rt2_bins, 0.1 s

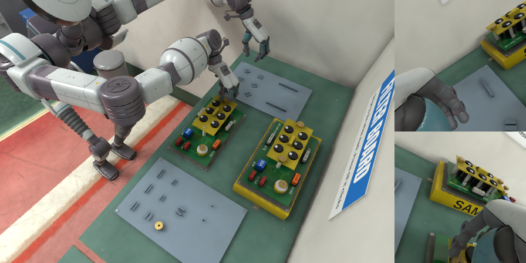R 723 260 893, 3 -2 -100, 94 -35 4, 0, tips 6 46 153, 37 73 155, 9 55 88. L 726 486 975, 1 -1 -100, -100 0 -1, 29, tips 22 -33 153, 34 -82 155, 9 -83 154. Base. Camera 1031 -477 1721, -31 50 -81, 84 54 2

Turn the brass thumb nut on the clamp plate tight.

0 128 128 128 128 128 128 254 130 128 127 126 129 127 128 128 128 128 128 128 128 128 128 192 128 128 128 128 128 128 128 128 128 128 128 128
